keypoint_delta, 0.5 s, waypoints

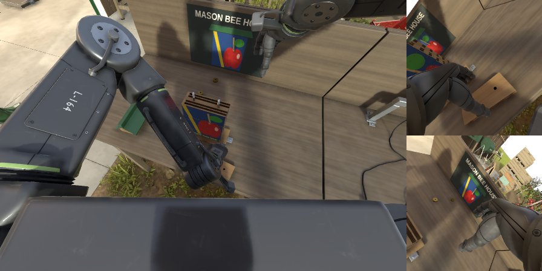R 152 254 363, 0 100 0, 1 0 100, 73, tips 13 -3 105, 17 82 105, 3 82 106, -11 83 102, -23 82 89. L 54 513 171, 0 100 0, -48 0 -88, 73, tips 13 4 104, 18 -82 106, 4 -82 106, -10 -82 102, -23 -82 88. Base. Camera 566, 0 88 48, 100 0 0

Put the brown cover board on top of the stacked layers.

R500500500499500496499500505t500500500i500500500m500500500r500500500l500501500 L498541499497499496503499503t500501500m500500500l500500500 B500500500
